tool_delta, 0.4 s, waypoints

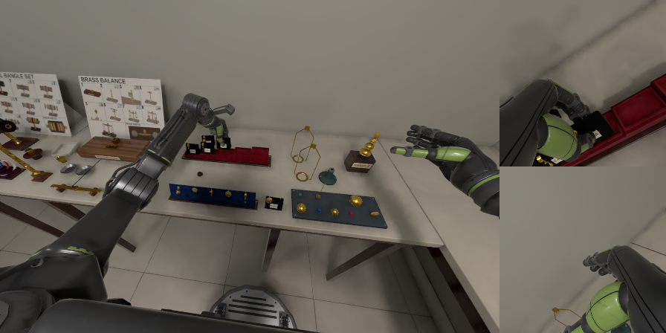R 367 242 311, -62 20 76, 77 0 64, 96, tips 15 -12 123, 21 106 124, 4 106 125, -13 107 122, -28 104 102. L -114 453 569, 13 98 -13, -13 -11 -98, 9, tips 15 -34 124, 24 -58 125, 7 -58 124, -10 -43 56, -22 -41 51. Base. Camera 552, 0 73 68, 100 0 0

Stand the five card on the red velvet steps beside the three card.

R500500500500500500500t500500500 L496498513503500501491t500490497i498505498m499507497r500500499l501501501 B500500500
